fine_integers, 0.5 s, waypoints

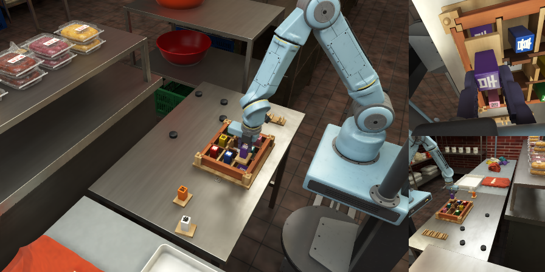R 399 213 134, 0 0 -100, 100 0 0, 25. Camera 142 1046 938, 35 -67 -66, -88 -48 3
39909,21347,13398,-22263,-22156,-33,2470

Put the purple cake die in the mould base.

39791,21536,10327,-22304,-22143,-35,1486
